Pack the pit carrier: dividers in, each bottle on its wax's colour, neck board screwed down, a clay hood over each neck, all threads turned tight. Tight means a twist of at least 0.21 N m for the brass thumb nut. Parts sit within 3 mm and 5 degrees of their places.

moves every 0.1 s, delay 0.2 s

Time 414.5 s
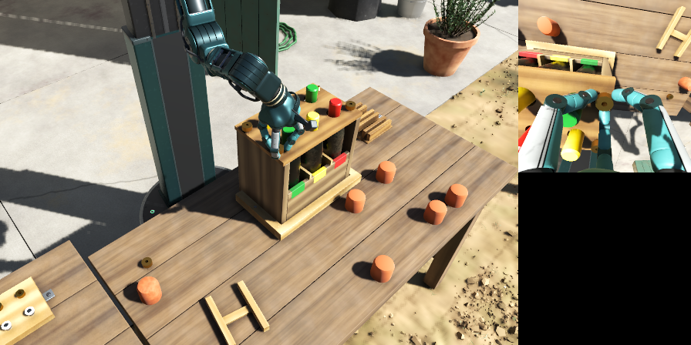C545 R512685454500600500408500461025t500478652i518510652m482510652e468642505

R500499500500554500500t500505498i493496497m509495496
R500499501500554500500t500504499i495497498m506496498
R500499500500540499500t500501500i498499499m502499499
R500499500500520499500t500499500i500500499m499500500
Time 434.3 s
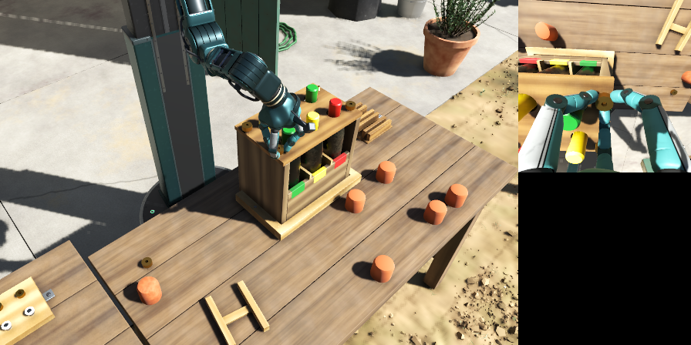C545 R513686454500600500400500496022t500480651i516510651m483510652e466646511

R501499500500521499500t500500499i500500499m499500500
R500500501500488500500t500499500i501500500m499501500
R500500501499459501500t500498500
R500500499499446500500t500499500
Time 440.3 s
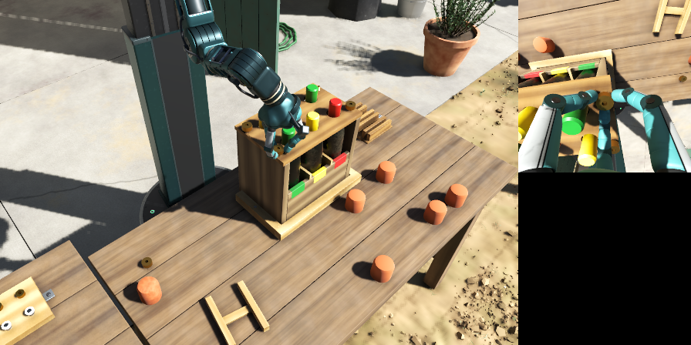C545 R512686454500600499403500477025t500479651i518511651m482510652e467644508

R500500500500512500500t500515493i481489489m520489488
R500499501500540500500t500510496i488493494m514492493
R500499501500554500500t500508497i490494495m512493494
R500499501500554499500t500505498i493496497m509495496
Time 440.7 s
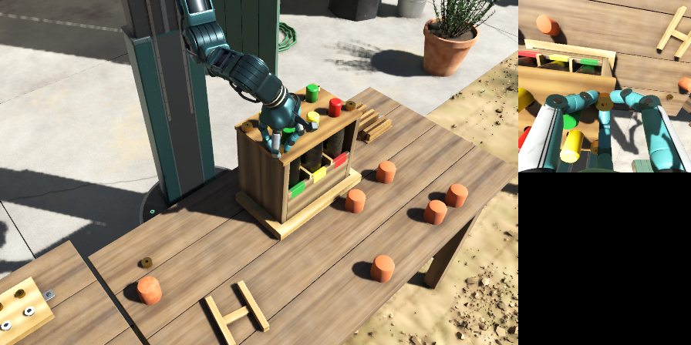C545 R513686454499600500401499486021t500481651i516509651m483510651e466645509

R500499501499541499500t500502499i497498499m503498499
R501499501499521500500t500500499i500500499m499500500
R501500501500489500500t500499500i501500500
R500500501500460501500i500500499
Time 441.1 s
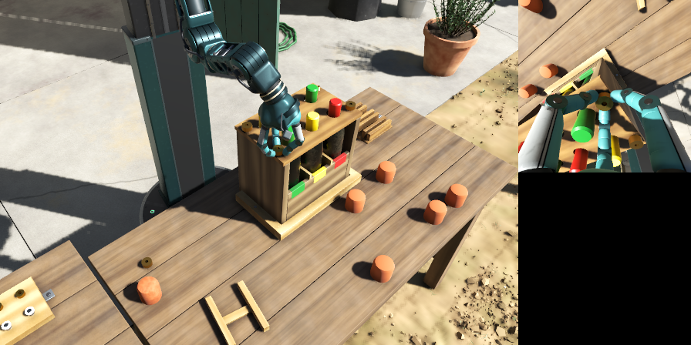C545 R513686454500600500409500542023t500480651i517510651m482510652e465649516

R499500500500446500500
R500500499500446500500t500497501i502501501m501499501
R501500499500462499500t500506498i491495497m510494496
R501500500500480500500t500516493i479488489m521488488
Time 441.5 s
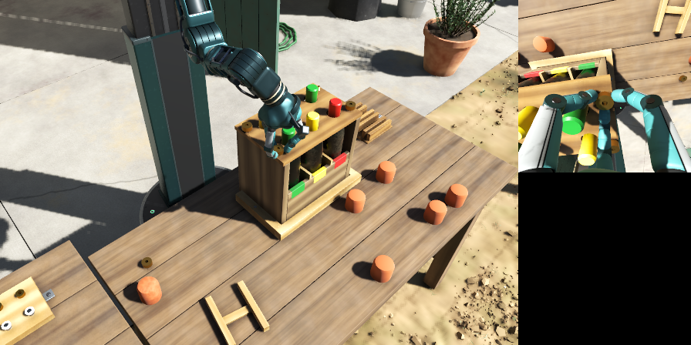C545 R512686454500600500403500476026t500478651i519511651m482510652e467644508

R500500500500493500500t500524488i471483480m529483479
R500499500500501500500t500519490i475485483m526485482
R500499500500518500500t500519490i474485482m527485481
R500499500500534500500t500520489i473485481m528484479
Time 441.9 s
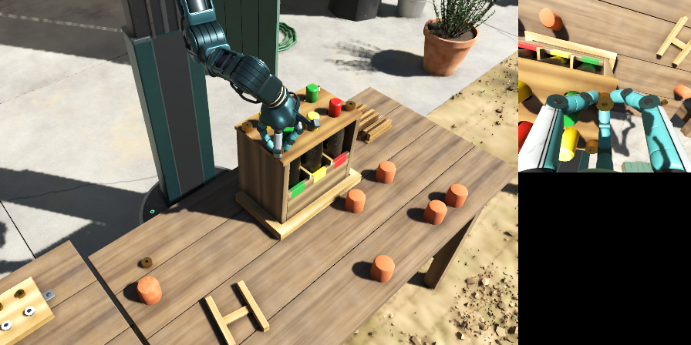C545 R513686454500600500408500460020t500482651i516509651m484509651e468642505

R500499500500543500500t500517491i476486484m526485482
R500499500500542500500t500519489i473485481m528484479
R500498500500527499500m528484480
R501499500499511499500t500520489
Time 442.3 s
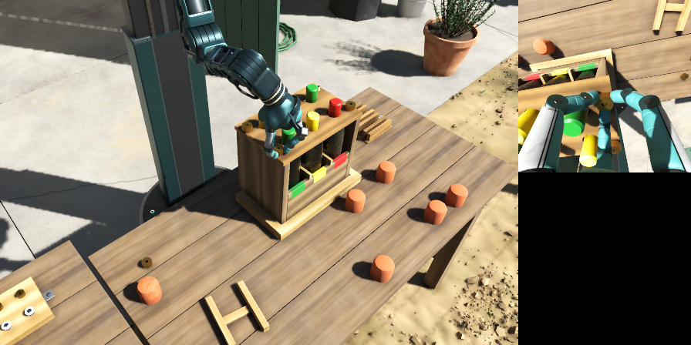C545 R512686454499600500401499513020t500481651i516509651m484509651e465647512

Ri474486482m526485481
hold
R502498499500502500500
R502498499500512500500
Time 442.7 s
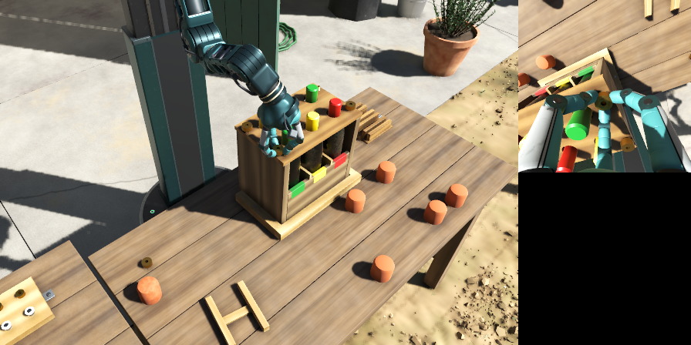C545 R512686454500600500403500523020t500480651i515509650m485509651e465648514

R502499499500521500500
R502498499500517500500
hold
Rt500522488i475486483
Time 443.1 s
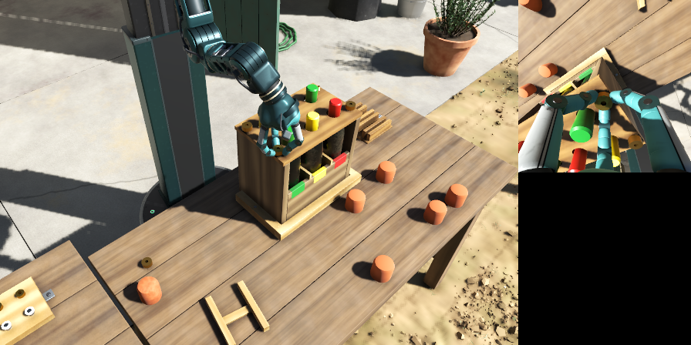C545 R512686454500600500409500541020t500480651i515509650m485509651e465649516

hold
Rt500517491i481489488m520488487
Rt500506498i493496497m507496497
Rt500499500i501500500m499500500
Rt500499500
Rt500499499i501501499m499500499
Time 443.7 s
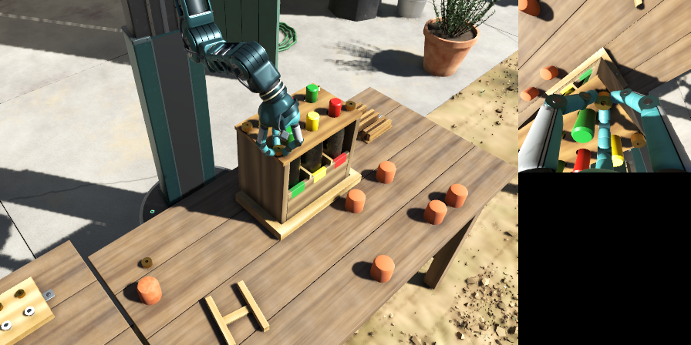C545 R512686454500600500409500542021t500479651i516509651m484509651e465649516

Rt500499500i500500499
R501500500500497500500
R500500500500479500500t500501500m502499499
R500500500500460501500
